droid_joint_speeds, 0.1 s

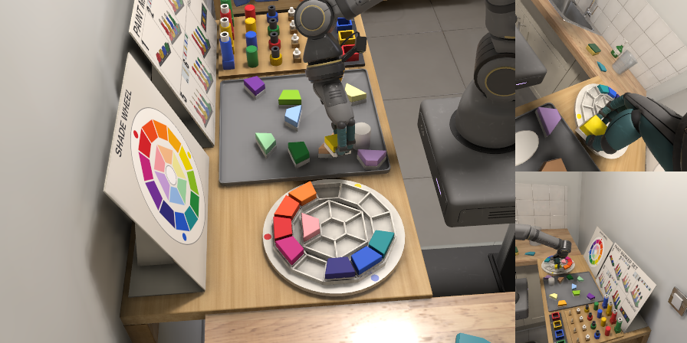R joints 18 4 22 114 37 72 -112, 369 119 93, -1 -1 -100, -18 98 -1, 26, tips 13 20 104, 18 58 105, 3 58 105. Torso joints 538. Base. Camera 468 880 865, 5 -67 -74, -100 2 -8

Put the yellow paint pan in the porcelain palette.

[-0.20, -0.65, 0.22, 0.65, 0.49, -1.03, 1.16, 0.86, 0.000, 0.000, 0.000, 0.000, 0.000, 0.000, 0.000, 0.000, 0.000, 0.000, 0.000, 0.000, 0.00]
